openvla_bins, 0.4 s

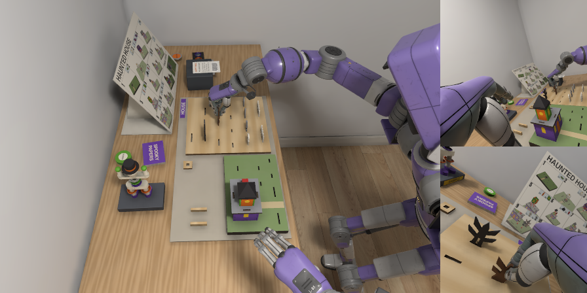R -7 -126 1140, -6 61 79, -99 -11 1, 0, tips 15 38 125, 17 52 126, 6 43 69, -10 41 62. L 140 228 658, -10 6 99, 68 73 2, 96, tips 15 12 123, 21 -106 124, 4 -106 125, -13 -107 122. Base. Camera 887, 0 -62 -78

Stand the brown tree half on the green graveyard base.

128 124 121 128 128 128 0 128 128 128 128 129 128 128 128 125 128 129 126 128 128 128 128 128 128 255 128 128 128 128 128 128 128 128 128 128 128 128 128 128 128
